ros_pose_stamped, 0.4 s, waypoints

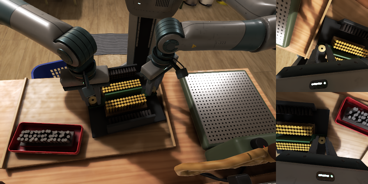R 612 -213 67, 0 0 -100, 23 -97 0, 29. L 541 5 67, 0 0 -100, 70 -72 0, 29. Base. Camera 886 -91 590, -53 7 -85, -3 99 10
right_pose: {position: {x: 0.6123, y: -0.2135, z: 0.0668}, orientation: {x: -0.993, y: -0.116, z: 0.000, w: 0.000}}
right_gripper: {position: 0.0288}
left_pose: {position: {x: 0.5413, y: 0.0054, z: 0.0667}, orientation: {x: -0.926, y: -0.377, z: 0.001, w: 0.000}}
left_gripper: {position: 0.0286}
base: {forward: 0.0000, left: 0.0000, turn_left: 0.000}

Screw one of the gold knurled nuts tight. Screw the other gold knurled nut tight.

right_pose: {position: {x: 0.6126, y: -0.2137, z: 0.0667}, orientation: {x: -0.929, y: 0.369, z: 0.001, w: 0.001}}
right_gripper: {position: 0.0011}
left_pose: {position: {x: 0.5408, y: 0.0056, z: 0.0671}, orientation: {x: -0.994, y: 0.109, z: 0.001, w: 0.001}}
left_gripper: {position: 0.0006}
